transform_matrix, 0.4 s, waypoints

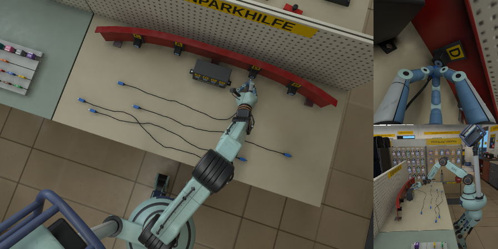R 696 -192 63, 89 -1 -45, 21 -87 45, 5, tips 0 -13 145, 3 1 144, -12 8 146. Base. Camera 275 -9 1193, 13 4 -99, 30 -95 0
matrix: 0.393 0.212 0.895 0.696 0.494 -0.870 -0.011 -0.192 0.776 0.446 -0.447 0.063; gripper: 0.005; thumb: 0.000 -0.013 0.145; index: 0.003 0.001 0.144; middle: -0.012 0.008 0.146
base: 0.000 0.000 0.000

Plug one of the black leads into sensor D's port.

matrix: 0.395 0.212 0.894 0.708 0.494 -0.870 -0.012 -0.194 0.775 0.446 -0.448 0.062; gripper: 0.000; thumb: -0.001 0.004 0.135; index: 0.000 -0.001 0.143; middle: 0.005 -0.011 0.131
